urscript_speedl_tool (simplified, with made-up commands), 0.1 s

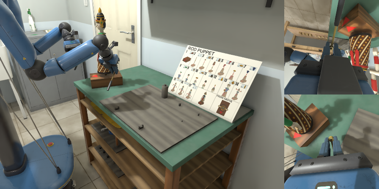R -158 380 1045, 18 83 52, 95 0 -32, 15. L -394 343 1149, 41 75 -52, 79 0 61, 15. Base. Camera 520, 0 45 89, 100 0 0

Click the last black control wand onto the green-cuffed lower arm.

right: speedl(in_tool([0.000, 0.000, 0.000, 0.00, 0.00, 0.00]), a=5)
right: rq_move(254)
left: speedl(in_tool([0.000, 0.000, 0.000, 0.00, 0.00, 0.00]), a=5)
left: rq_move(254)
set_base([-0.027, 0.091, -0.01])
